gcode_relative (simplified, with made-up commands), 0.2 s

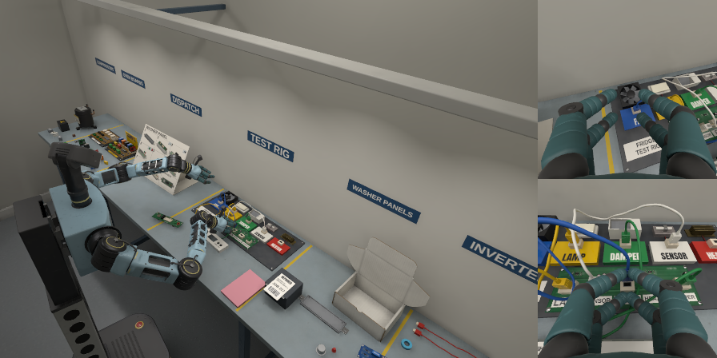R 637 -84 66, 78 9 -62, 16 -99 5, 0, tips 18 -8 130, 19 9 131, -19 4 130, -19 -5 130. L 662 189 193, 78 -6 -62, -7 -100 0, 27, tips 19 22 131, 19 -21 131, -19 -21 131, -19 21 131. Base. Camera 5 -1171 1219, 51 65 -57, 81 -59 5

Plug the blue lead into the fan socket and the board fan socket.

T1 G91 G1 X-1.6 Y-0.3 Z-4.5 A0.0 B0.0 C0.0 S0.0
T2 G91 G1 X0.0 Y0.0 Z0.0 A0.0 B0.0 C0.0 S26.6
